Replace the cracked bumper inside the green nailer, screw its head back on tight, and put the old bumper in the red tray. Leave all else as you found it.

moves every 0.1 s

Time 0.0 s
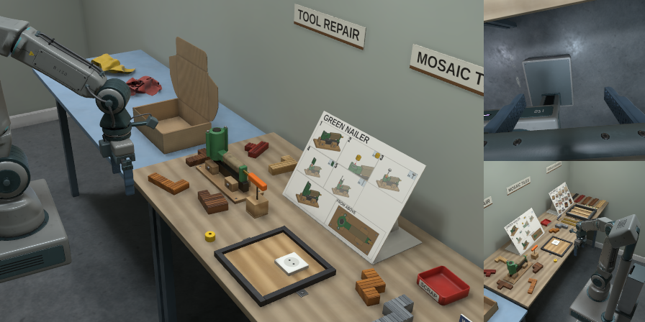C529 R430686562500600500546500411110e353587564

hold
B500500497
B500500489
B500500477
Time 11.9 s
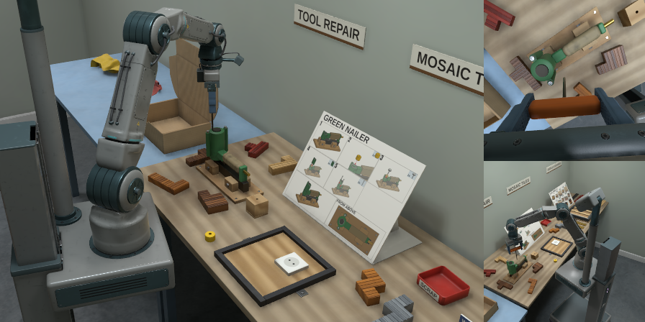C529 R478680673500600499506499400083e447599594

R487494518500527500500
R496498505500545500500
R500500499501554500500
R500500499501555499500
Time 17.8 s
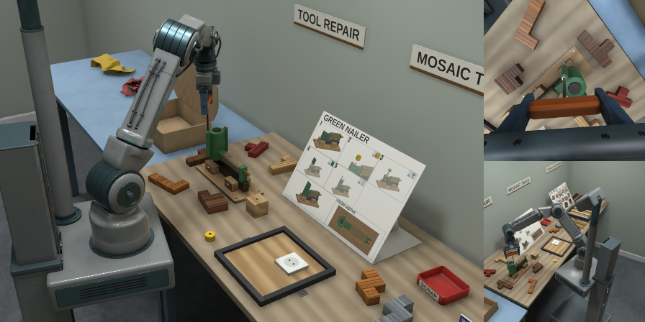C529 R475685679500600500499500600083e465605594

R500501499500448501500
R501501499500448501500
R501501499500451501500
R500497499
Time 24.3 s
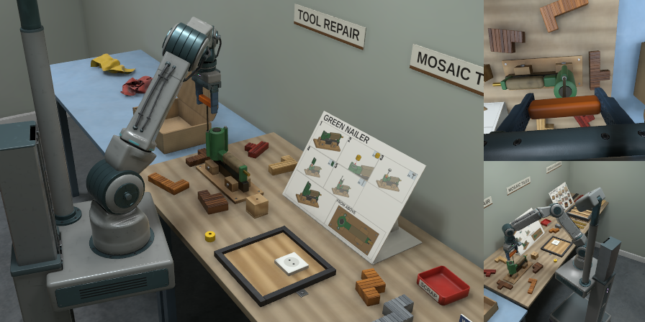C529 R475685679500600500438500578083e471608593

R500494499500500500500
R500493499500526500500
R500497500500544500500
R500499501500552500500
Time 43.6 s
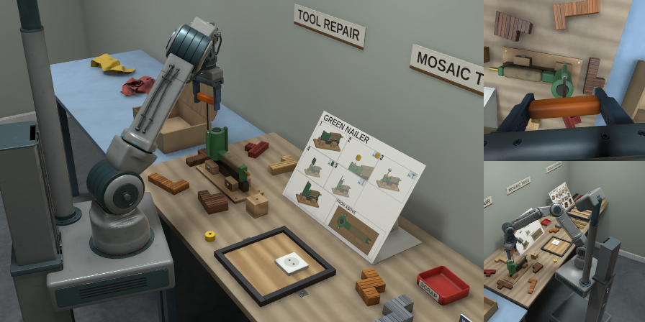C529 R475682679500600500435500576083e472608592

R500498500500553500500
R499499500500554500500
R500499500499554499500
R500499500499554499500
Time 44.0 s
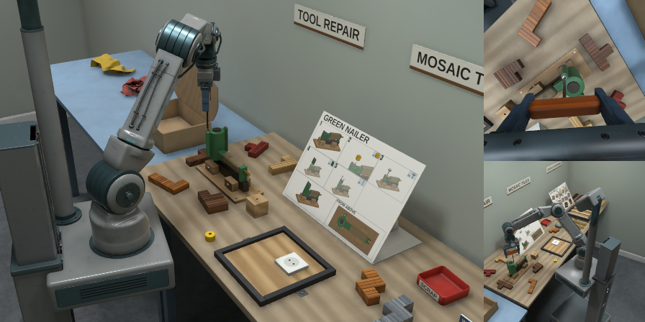C529 R475682679499600500510500600083e466605593

R500499501500554500500
R500499500500553500500
R500499500500553500500
R500498500500554499500
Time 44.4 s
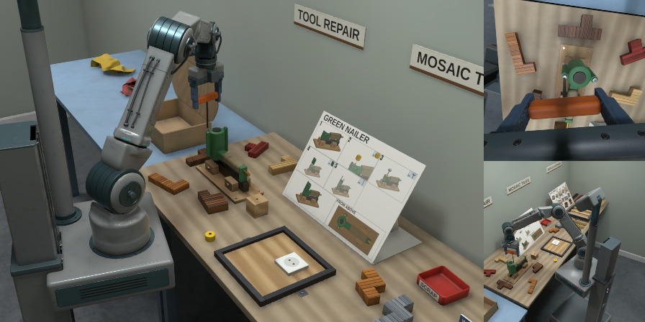C529 R475682679499600500579500562083e460604595

R500499500500554499500
R500499500500554500500
R500499500500554500500
R501498500500554500500
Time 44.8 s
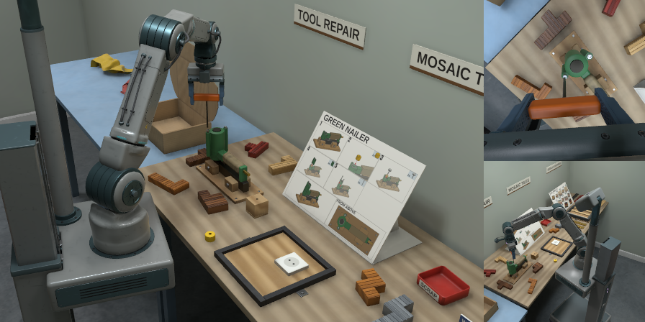C529 R475681679500600500599500485083e456602596

R501499500500554500500
R500499500500554499500
R500499499500553499500
R500499499500553500500
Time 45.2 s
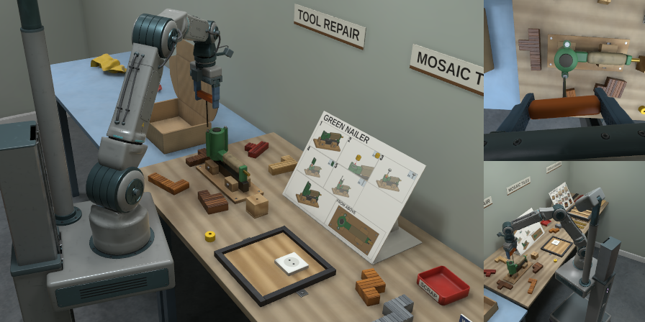C529 R475681679501600500558500418083e451602597

R501499499500554500500
R500499500500554499500
R499498500500554499500
R500498499501554500500
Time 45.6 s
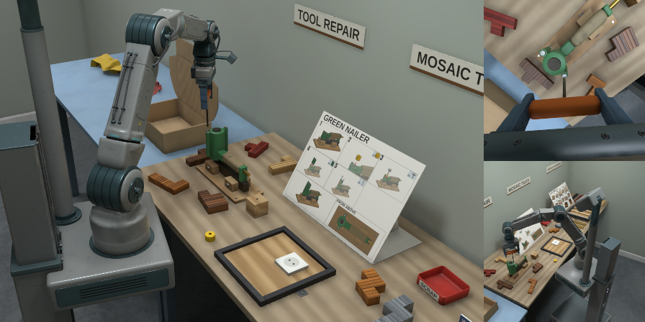C529 R475680679501600500480500402083e447602599

R500499499501554500500
R500499499500554500500
R500499500500554499500
R500499500500553499500
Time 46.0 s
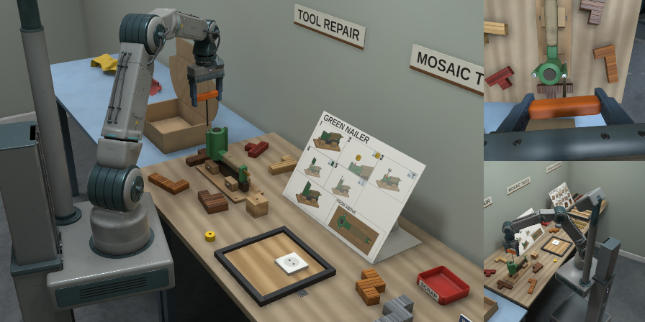C529 R475680679501600500415500447083e443601600

R502499501500550500500
R515499508500531500500
R529500516500511500500
R534501520
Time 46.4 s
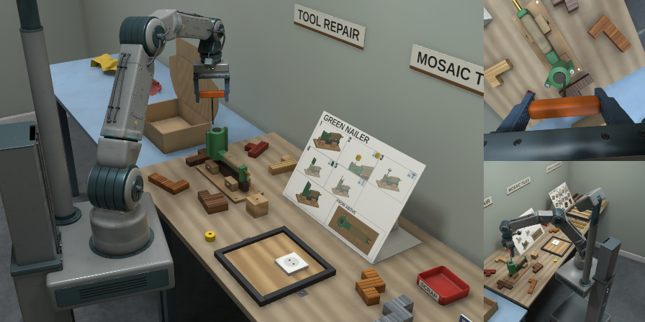C529 R481680683500600499400500492083e444605605

R530500517
R517499510
hold
R500500500
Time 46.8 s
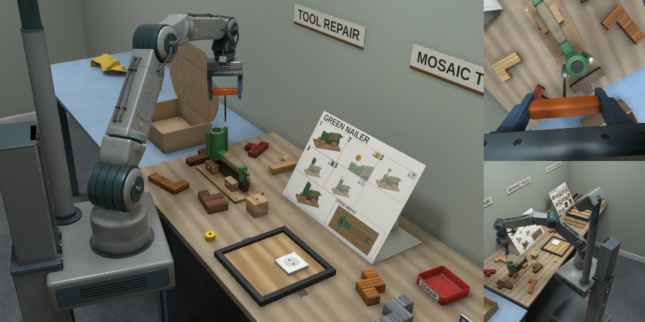C529 R489680688500600499400500492083e449611611

hold
R500500500500501500500
R500502500500506500500
R499505499500511500500
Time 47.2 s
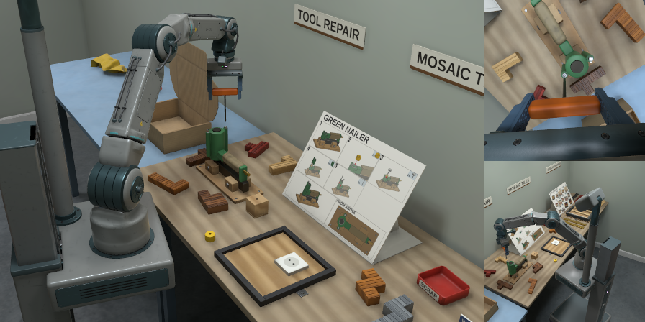C529 R489680688500600500400500496083e449611611

R499507499500513500500
R499506500500513500500
R500507500500508500500
R500508500
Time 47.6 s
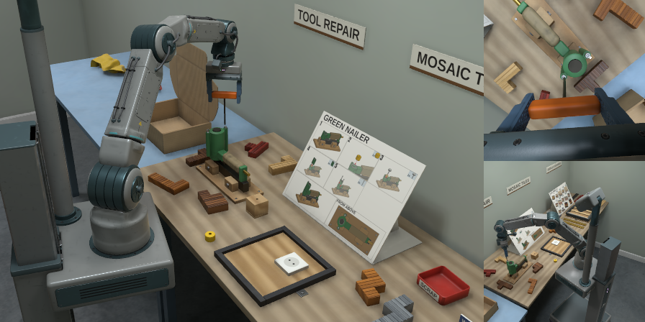C529 R489683688500600500401500513083e448611612

R500507499
R500505499
hold
hold
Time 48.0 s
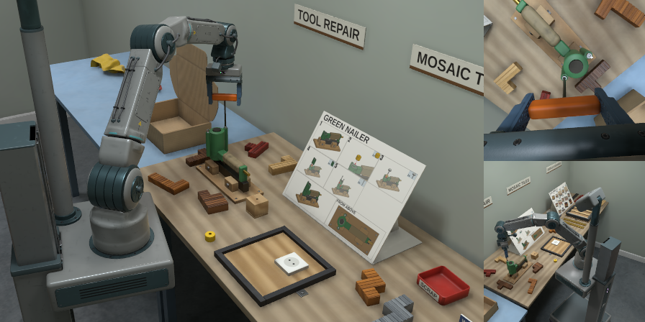C529 R489685688501600500401501513083e448611612

R500503500499478500500
R500503500499456500500
R501502500500447501500
R501501500500447501500
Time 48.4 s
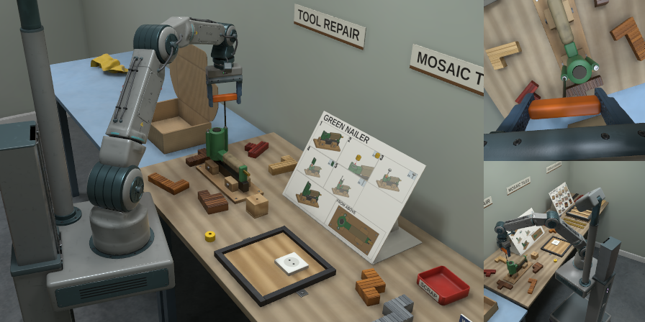C529 R489685688501600500407501462083e451611611

R501501501500447501500
R500501501500447500500
R500501501500446500500
R500501501500446501500
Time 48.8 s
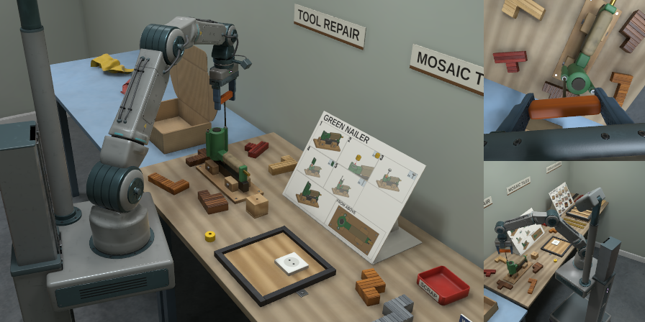C529 R489685688501600500462500407083e455611609

R500501501500447501500
R500502501500447501500
R500502501500447501500
R500502501500447501500
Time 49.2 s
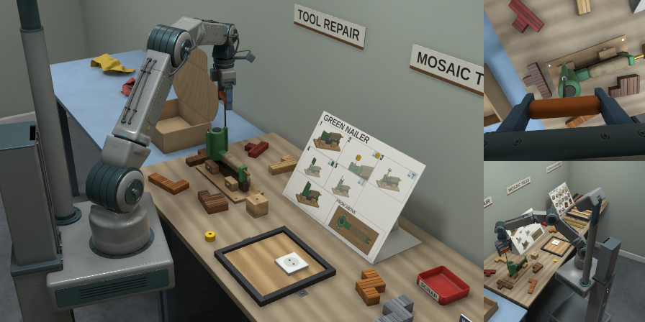C529 R489685688501600500540500408083e459611607

R500502500501446501500
R499502500501446501500
R499502501500447501500
R499502501500447501500
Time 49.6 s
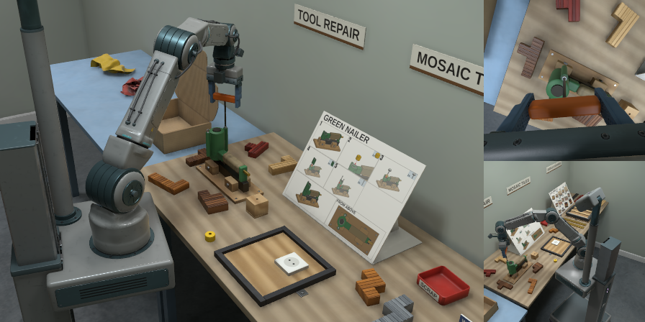C529 R489685688500600500593500465083e464612605

R499502500500447501500
R499502500500446501500
R499502500500446501500
R499502500500447501500e515506495
